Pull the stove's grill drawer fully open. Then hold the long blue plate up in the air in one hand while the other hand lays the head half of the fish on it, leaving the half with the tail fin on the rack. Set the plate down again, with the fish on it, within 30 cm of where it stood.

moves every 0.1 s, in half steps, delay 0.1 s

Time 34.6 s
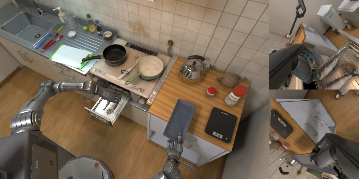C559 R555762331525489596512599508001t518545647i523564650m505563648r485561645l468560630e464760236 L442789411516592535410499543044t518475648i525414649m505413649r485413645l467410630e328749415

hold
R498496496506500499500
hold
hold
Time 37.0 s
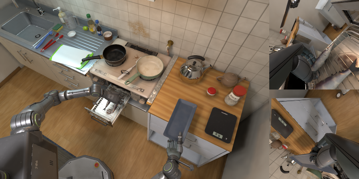C559 R555762331525488596512599509001t519545647i527563650m505563648r485561645l468560630e464760236 L446812419516592535409500542034t518471648i525419649m505420649r485420645l467417630e331764403

Lt501494498i500501499l500504500
Rt501521492m500494498r501493497 Lt501490497i500504499m500502499
Lt501487497i500506499
Li500507499m500504499
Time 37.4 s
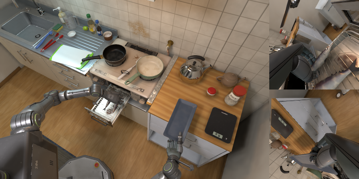C559 R555762331525488596512599509001t519545647i527563650m505563649r485561645l468560630e464760236 L446812419516592535409500542032t518468648i525418649m505420649r485424645l467421630e331765403

L496496500m500504498
L496484502m500505498r500501500l500501500
L497466499i499507499
Ri497480491 L497446495
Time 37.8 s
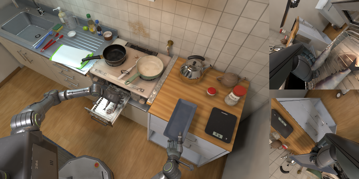C559 R555762331525488596512599509001t519544647i527563650m505563649r485561645l468560630e464760236 L445811420515592535409499541030t518468648i525419649m505420649r485424645l468422630e331764404

L491432484
L485424472
Rt498524491i489482491m501496498r501493496l500499499 L477424462
L474426457
